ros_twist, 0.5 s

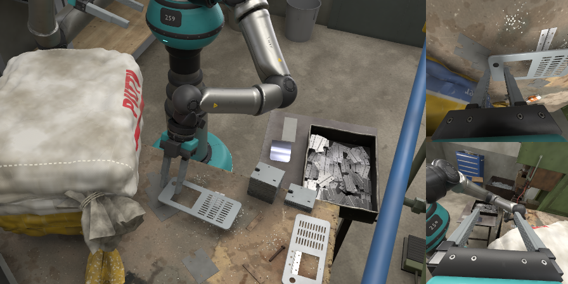R 279 1 369, -11 94 -31, 99 14 7, 80. L 474 180 45, 39 -4 -92, 8 100 -1, 31. Camera 1037 506 859, -65 -25 -71, -38 93 2

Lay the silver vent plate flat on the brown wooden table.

right_twist: {linear: {x: 0.000, y: 0.000, z: 0.000}, angular: {x: 0.00, y: 0.00, z: 0.00}}
right_gripper: {position: 0.080}
left_twist: {linear: {x: 0.080, y: 0.052, z: -0.052}, angular: {x: 0.00, y: -0.01, z: -0.05}}
left_gripper: {position: 0.000}
